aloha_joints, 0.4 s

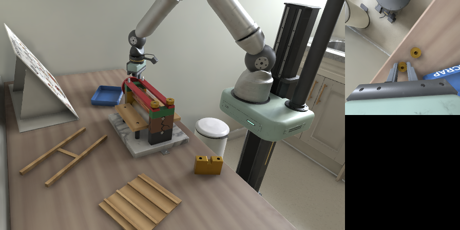R joints 41 39 -5 104 6 38 -3, 405 -364 14, 0 0 -100, 73 69 0, 23. Torso joints 499. Base. Camera 851 637 506, -48 -72 -50, -86 51 8
[0.715, 0.682, -0.092, 1.811, 0.097, 0.655, -0.048, 0.21, 0.499, 0.000, 0.000, 0.000]

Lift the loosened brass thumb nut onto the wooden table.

[0.715, 0.683, -0.092, 1.811, 0.097, 0.653, -0.048, 0.31, 0.499, 0.000, 0.000, 0.000]
